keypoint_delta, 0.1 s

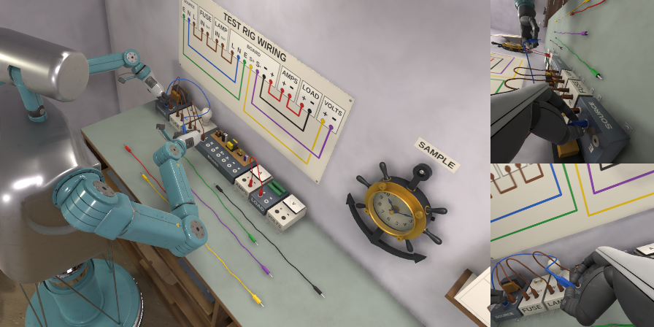R -94 992 1043, -30 50 81, 94 0 35, 1, tips 17 34 106, 19 56 108, 6 44 64. L -203 1065 1305, 40 85 34, -66 0 75, 2, tips 14 -36 124, 16 -61 126, 7 -45 63. Base. Camera 1136, 10 73 67, 99 -13 0

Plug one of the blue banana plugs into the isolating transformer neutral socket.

R524499486496490503488490501t500503498i501497498m500500500 L499497499497500503503500496t501505499i500496499m500501501 B500500500
